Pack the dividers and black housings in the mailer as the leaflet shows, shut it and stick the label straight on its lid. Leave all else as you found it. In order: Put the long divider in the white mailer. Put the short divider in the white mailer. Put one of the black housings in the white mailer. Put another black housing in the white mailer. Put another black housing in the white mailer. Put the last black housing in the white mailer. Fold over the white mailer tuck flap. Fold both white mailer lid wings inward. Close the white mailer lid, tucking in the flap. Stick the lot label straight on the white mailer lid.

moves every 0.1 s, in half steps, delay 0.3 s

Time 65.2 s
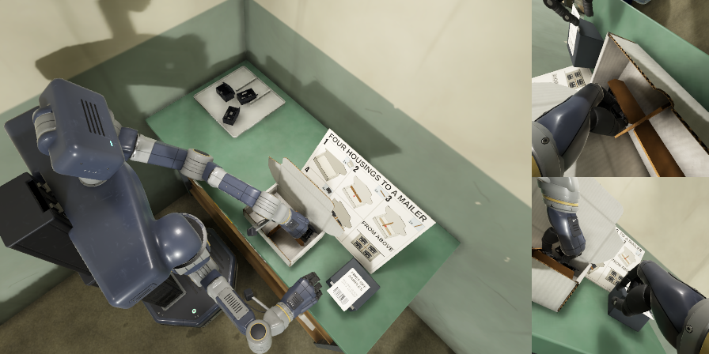C562 R540747291551573545555432548005t515532624i516562626m507543574r490540566l478539559e452757301 L531761341518585549430476567000t519461624i519448625m506455562r490457556l478458551e446726380

Lt499500500i500501500
Lt500501500i500498500
Lt500502500i500497500
Lt501503500i500496500
L497500500
Lt500500499
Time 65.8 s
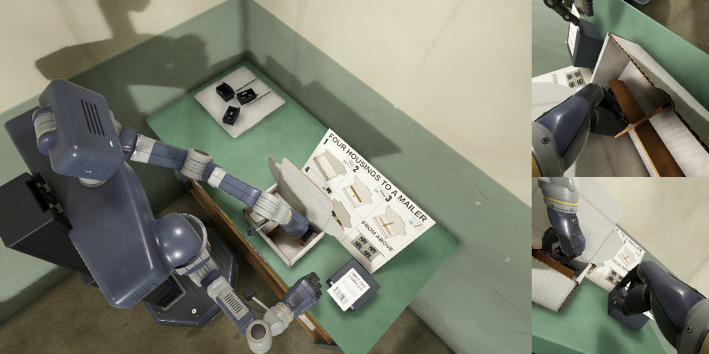C562 R540747291551573545555432548005t515532624i516562626m507543574r490540566l478539559e452757301 L531761341518585549430475567000t519464624i519447625m506455562r490457556l478458551e446726380

hold
Lt500499500
hold
L497482500
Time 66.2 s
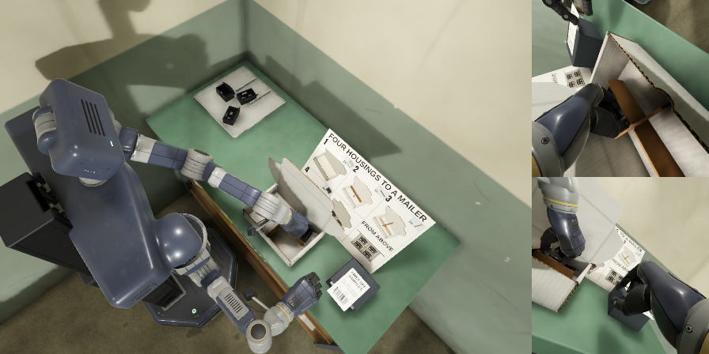C562 R540747291551573545555432548005t515532624i516562626m507543574r490540566l478539559e452757301 L531762341517585549430475567001t519465624i519443625m506455562r490457556l478458551e446726380

L497454500
L499428501t499501500i499498500m500501504r500501502l500501501
L496416504t497501500i498497500m500501506r500502506l501502505e522464506
L480416519503502494500t497501500i498497500m500500506r500501504l501503504
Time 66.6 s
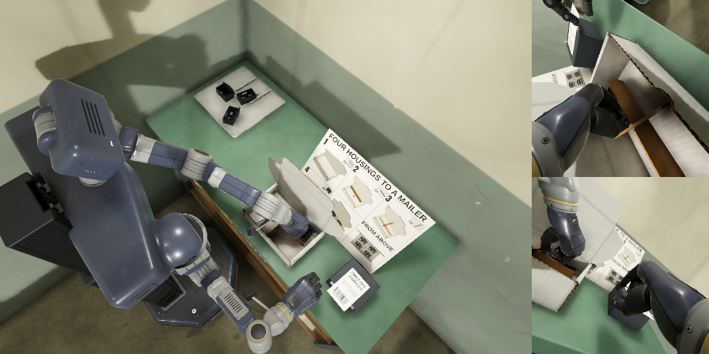C562 R540747291551573545555432548005t515532624i516562626m507543574r490540566l478539559e452757301 L531759341518585549430475567001t519465624i519443625m506455562r490457556l478458551e446725380

L452430543506506486500t497501500i498498500m500500506l501501505
L430448563508508479500m500501505r500502504l500500503
L420460576508508476500i499500500m500501504l500500503
L416468580508508476500m500500502
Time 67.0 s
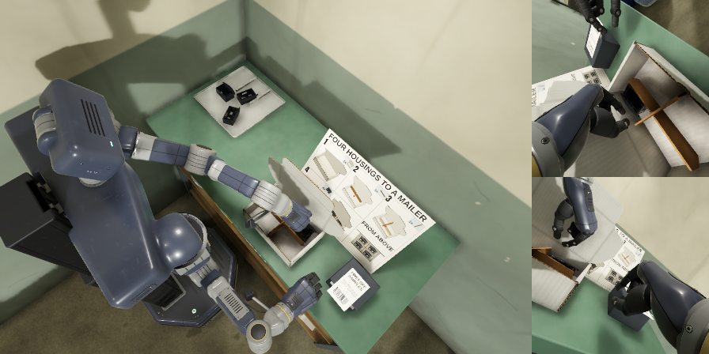C562 R540747291551573545555432548005t515532624i516562626m507543574r490540566l478539559e452757301 L528741344521584550430477568003t516466624i517440625m506456569r490459561l478460555e447723386

L414470578511510476500r500500502
L419472580512508475500m500500501l501500501
L421476586512508475500r500499501
L428484593506506486500r500499501
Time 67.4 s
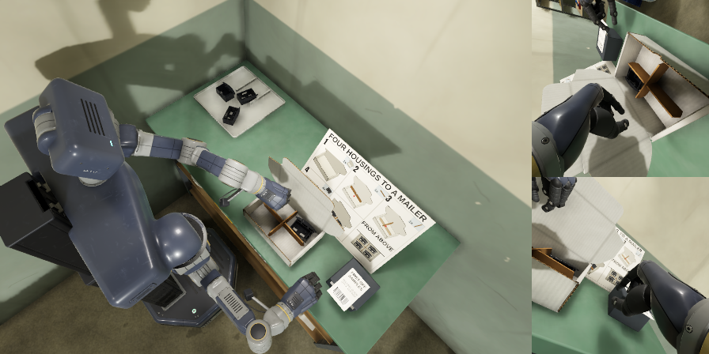C562 R540747291551573545555432548005t515532624i516562626m507543574r490540566l478539559e452757301 L512732361540575552432486572003t515466624i516440625m506456574r490461564l478461559e432736400

L439492599496502504500
L451502605488500514500
L458510609487498518500
L462514611488498519500
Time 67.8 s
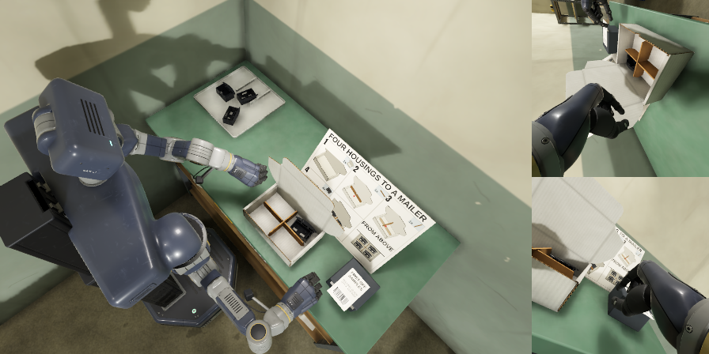C562 R540747291551573545555432548005t515532624i516562626m507543574r490540566l478539559e452757301 L496728380553566553434492575003t515466624i516440625m506457574r490460566l479461559e413745407

L462514611488498519500
L462514608488498519500e475486538
L463514609488498519500
L463514609491496520500
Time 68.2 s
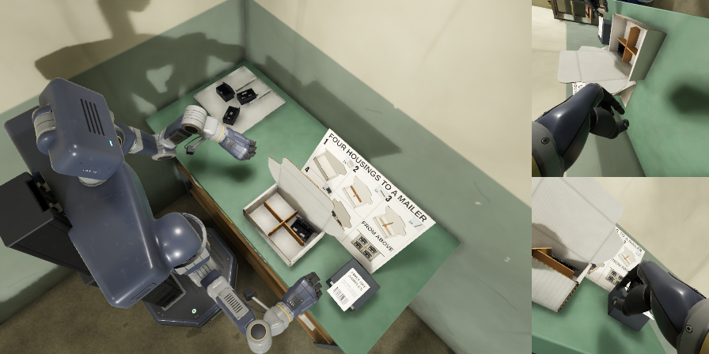C562 R540747291551573545555432548005t515532624i516562626m507543574r490540566l478539559e452757301 L487730404543577546435490576003t515466624i516440625m506457574r490460566l479461559e404745413

L463514607492496521500
L463514607494496520500
L465514608494496520500
L465514608494496520500
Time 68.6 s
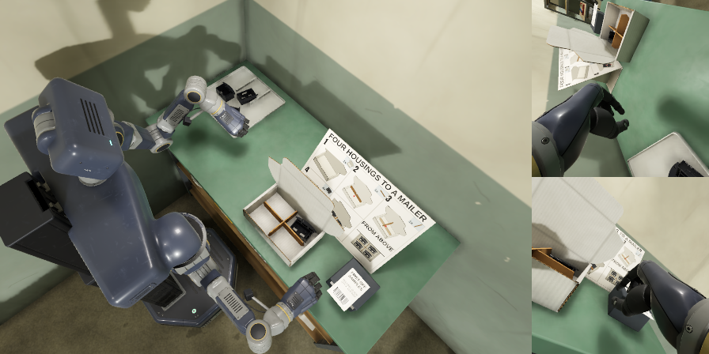C562 R540747291551573545555432548005t515532624i516562626m507543574r490540566l478539559e452757301 L479734428530587540436487575003t515466624i516440625m506457574r490460566l479461559e400741421

L463514607495494518500
L463516607498494518500
L463516607498494518500
L463514607499494520500
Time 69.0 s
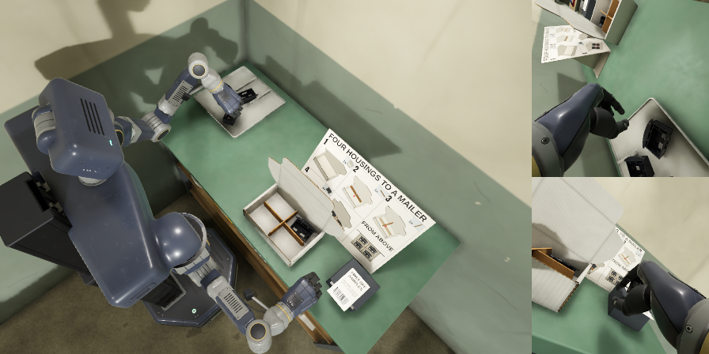C562 R540747291551573545555432548005t515532624i516562626m507543574r490540566l478539559e452757301 L470738452515592536436481574003t515466624i516440625m506457574r490460566l479461559e399734430

L465514605501494518500
L465516605501494518500
L463516607502494520500
L468514594504494516500
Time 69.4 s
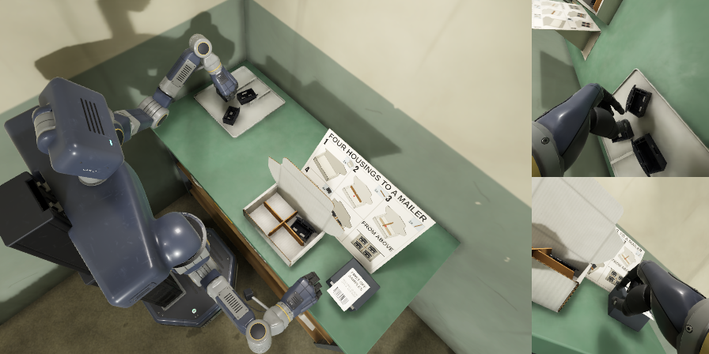C562 R540747291551573545555432548005t515532624i516562626m507543574r490540566l478539559e452757301 L462742476500594534436473572003t515466624i516440625m506457574r490460566l479461559e399723439

R499500499 L475510573504494513500
L483506546
L492500518503500503500
hold
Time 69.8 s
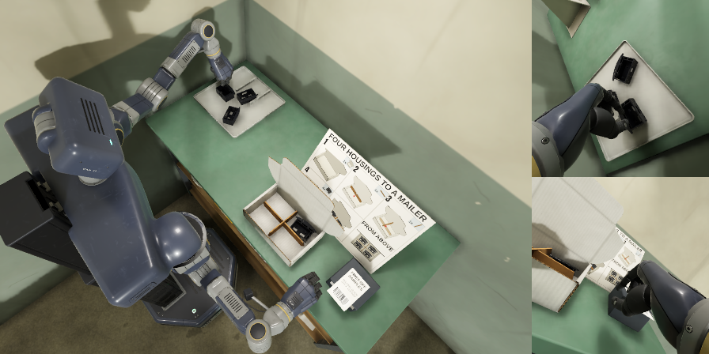C562 R540747291551573545555432548005t515532624i516562626m507543574r490540566l478539559e452757301 L454745498486593534437465569003t515466624i516440625m506457574r490460566l479461559e403708446

L501498499503500500500
hold
hold
hold
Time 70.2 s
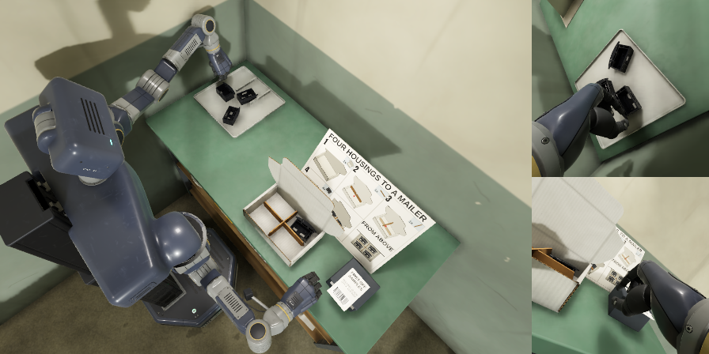C562 R540747291551573545555432548005t515532624i516562626m507543574r490540566l478539559e452757301 L452746502483592535437463568003t515466624i516440625m506457574r490460566l479461559e404706446

L499498496
L500498494
L502498496
hold
hold
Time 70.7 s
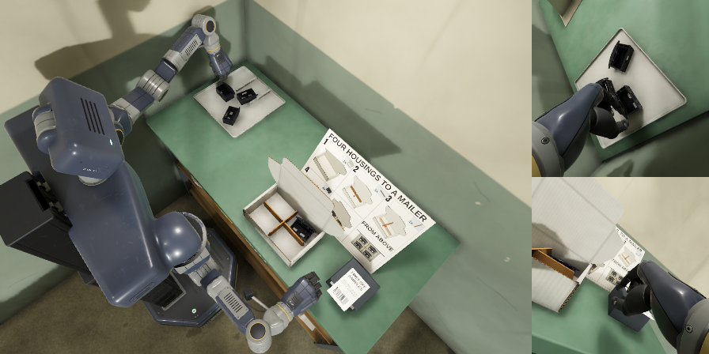C562 R540747291551573545555432548005t515532624i516562626m507543574r490540566l478539559e452757301 L453746502483592535437462568003t515466624i516440625m506457574r490460566l479461559e403706446

hold
L499514499t500503500i500497500
L497532497
L499548496t500503500i499497500
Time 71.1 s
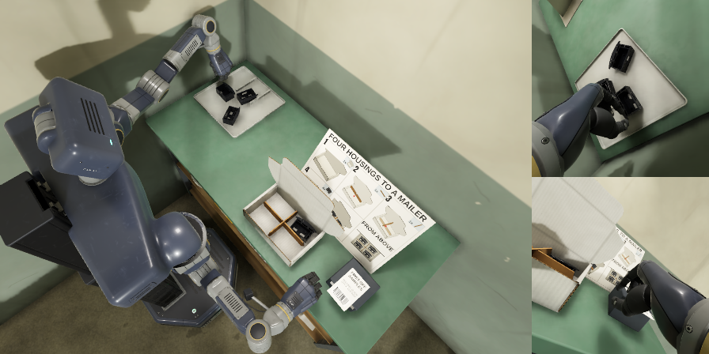C562 R540747291551573545555432548005t515532624i516562626m507543574r490540566l478539559e452757301 L453746502483592535437462568003t515466624i516440625m506457574r490460566l479461559e404706446

L499552499500502500500
L499544499
L497530497500500500500
L499520496
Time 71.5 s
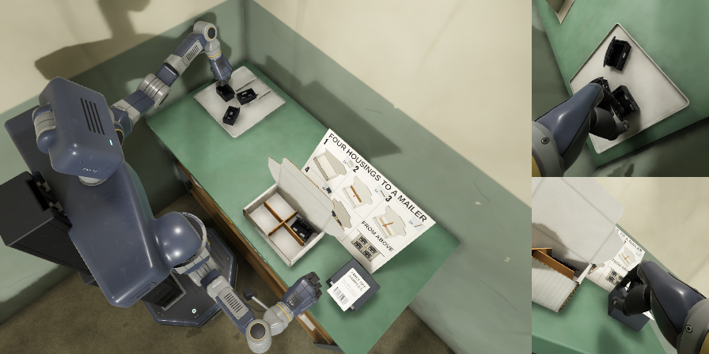C562 R540747291551573545555432548005t515532624i516562626m507543574r490540566l478539559e452757301 L453755502484592535437463569008t515470624i515437625m506456574r490460566l479461559e404710445

L499516499
L499508499
hold
hold
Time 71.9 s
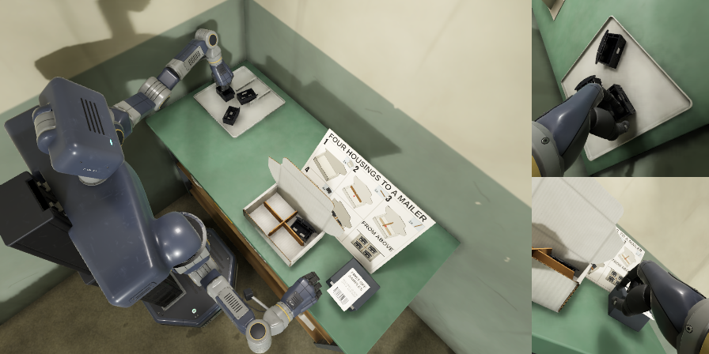C562 R540747291551573545555432548005t515532624i516562626m507543574r490540566l478539559e452757301 L453761502483592535438463569008t515470624i515437625m506456574r490460566l479461559e404711444

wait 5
Lt500496500i501505500
hold
Lt500496500i501505500
Lt500496500i500505500
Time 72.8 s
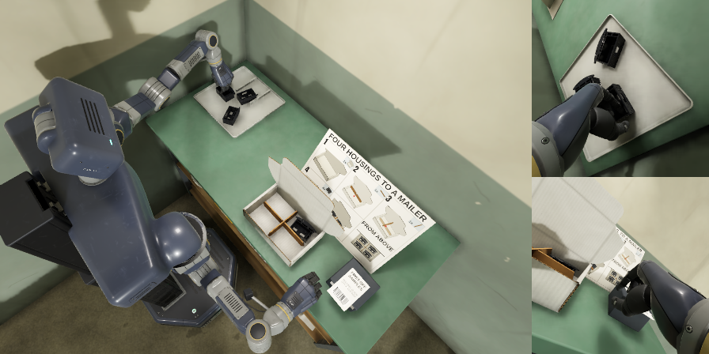C562 R540747291551573545555432548005t515532624i516562626m507543574r490540566l478539559e452757301 L453761502483592535438463569007t515469624i515438625m506456574r490460566l479461559e404712444

L497498497i500505500
Lt500496500i501505500
Lt500496500i501505500
L499498499t500498499i500503499
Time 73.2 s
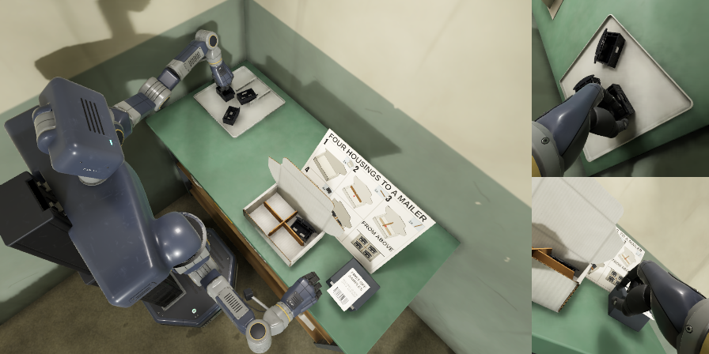C562 R540747291551573545555432548005t515532624i516562626m507543574r490540566l478539559e452757301 L453761502484592535438463569000t515464624i516444626m506456574r490460566l479461559e404712444

Lt501492497i501509496m500500498r500500498l500500499
Lt502486494i503515493m500500497r500500497l500500497
Lt502483494i503516493m500500497r500500497
Lm500500497r500500497l501500497
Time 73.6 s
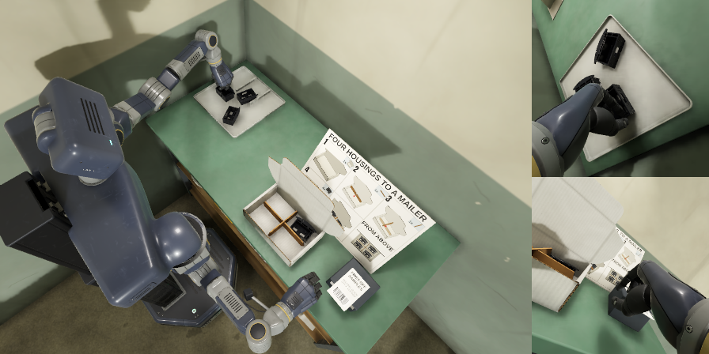C562 R540747291551573545555432548005t515532624i516562626m507543574r490540566l478539559e452757301 L453761502483592535437463569000t515463624i516447625m506456574r490460566l479461559e404712444

Lm500500497r500500497
Lm500500497r500500497l501499498
Lm500500497r500500497l500500498
L499490499
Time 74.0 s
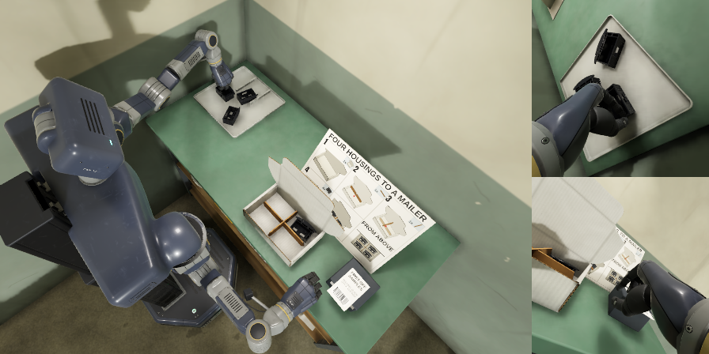C562 R540747291551573545555432548005t515532624i516562626m507543574r490540566l478539559e452757301 L453761502484592535437463569000t516462624i517448625m506456570r490460562l479460556e404712444

L499472499500500500500m500500497r500499497l500500498
L500452492499500499500
L501438480500502497500m500500497l500499498
L504440455500504492500e473520498
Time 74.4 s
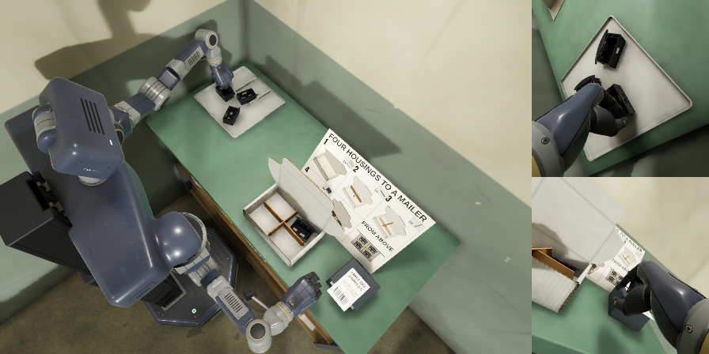C562 R540747291551573545555432548005t515532624i516562626m507543574r490540566l478539559e452757301 L453759502484592535438463569000t515461624i517448625m507456566r490460558l479460553e404711444

L510458424499504484500t502488495i503516493m500499498r499499499l500499499
L514474401498506480500
L517478390498508477500
L517478384499508476500t502489496r500498499
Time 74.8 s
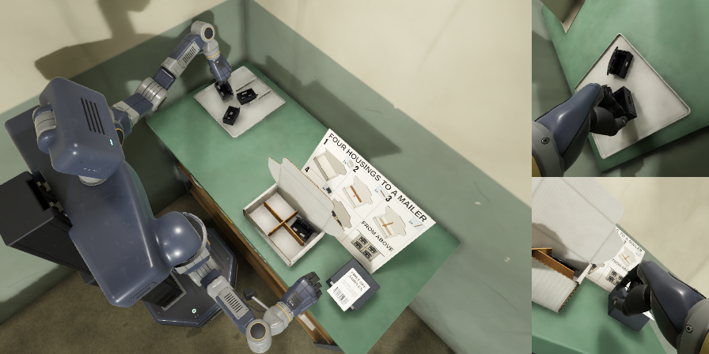C562 R540747291551573545555432548005t515532624i516562626m507543574r490540566l478539559e452757301 L454747492491593535437467570000t515459623i518447625m507456563r490459557l478459551e398716443

L517478382501508475500
L517478382503508475500
L517478382506508475500t504489496i499517492
L520478382506506475500
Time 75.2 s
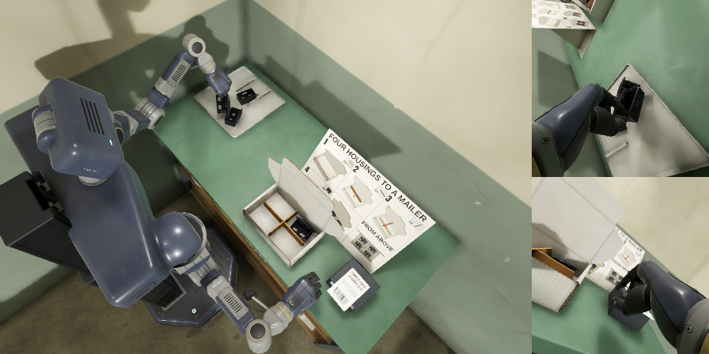C562 R540747291551573545555432548005t515532624i516562626m507543574r490540566l478539559e452757301 L459742468510593536436478574000t515459623i521448625m507455563r490457556l478459551e394732432

L520478382508506473500
L520480382509506475500t506488496i503515494
L521484383509504480500
L530486386505502487500i502516493
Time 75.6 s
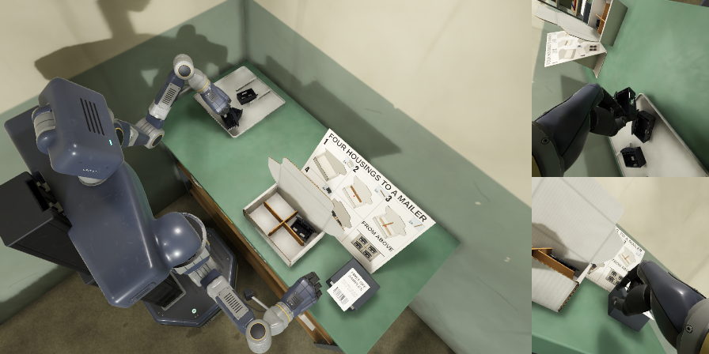C562 R540747291551573545555432548005t515532624i516562626m507543574r490540566l478539559e452757301 L464737442530586541437486576000t514459623i517448625m507455563r490457556l478459551e392744419

L542492391497498503500
L552496392491496514500i499517492e555480523
L557498394490496518500
L555500395490496518500
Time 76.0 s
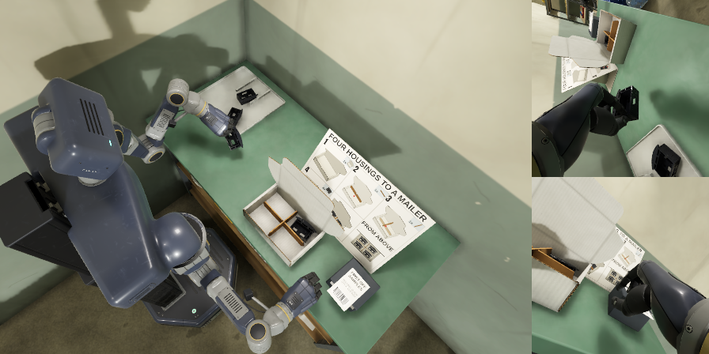C562 R540747291551573545555432548005t515532624i516562626m507543574r490540566l478539559e452757301 L471734417537582544436488576000t516459623i520448626m507455563r490457556l478459551e395748411

L554500394491496517500i498517491
L554500394491494517500
L555500395494494517500t505487495i499516492
L555500395494494517500i503514494
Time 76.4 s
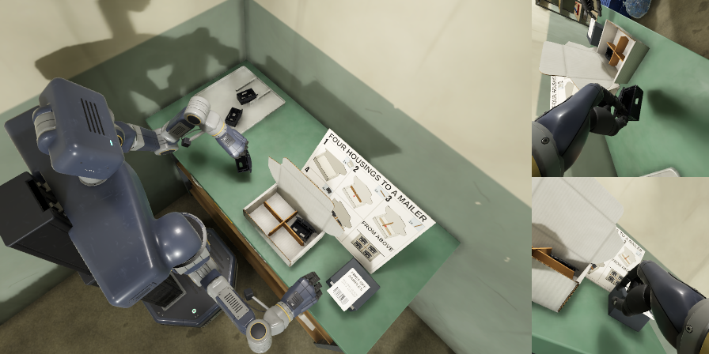C562 R540747291551573545555432548005t515532624i516562626m507543574r490540566l478539559e452757301 L484734393523589539436484575000t516460623i520448625m507455563r490457556l478459551e413741414

L555500395494494517500i501515494
L555500395495492518500i498517492
L554500394497492517500
L554500394497492517500t505487495i501516493
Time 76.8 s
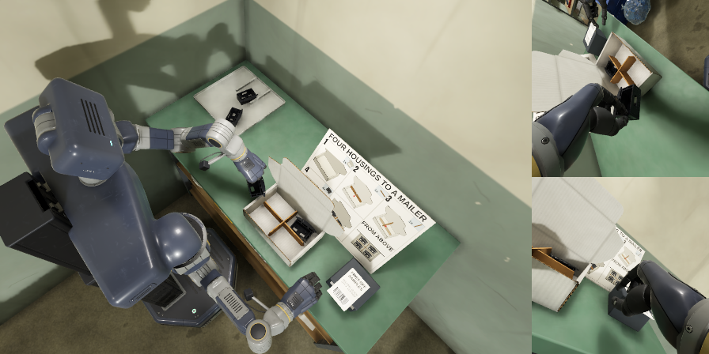C562 R540747291551573545555432548005t515532624i516562626m507543574r490540566l478539559e452757301 L496735370508593536435478572000t517460623i521448625m507455563r490457556l478459551e433731407

L554500397497492517500i503515494
L554502400498492516500
L552510404500492514500
L546518415498494513500i501516493
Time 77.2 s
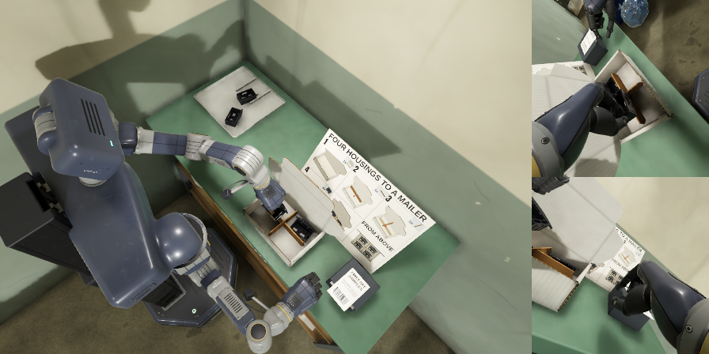C562 R540747291551573545555432548005t515532624i516562626m507543574r490540566l478539559e452757301 L508735346492593535434469568000t517460623i517448625m507455563r490457556l478459551e449719391

L527530450
L507536485
L500526503499500499500
hold
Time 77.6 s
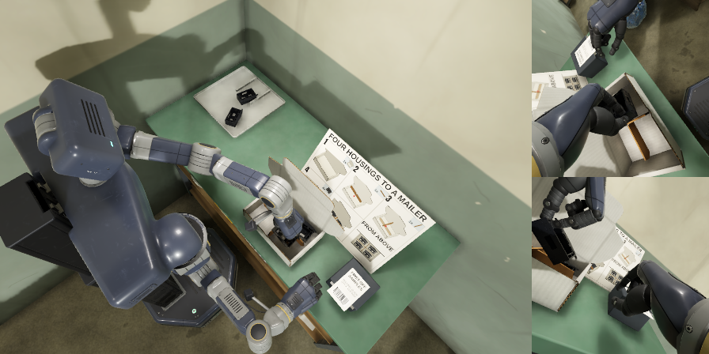C562 R540747290551573545555432548005t515532624i516562626m507543574r490540566l478539559e452757301 L517739328481592534434462565000t518460623i517448625m507455563r490457556l478459551e455709374

hold
hold
hold
hold
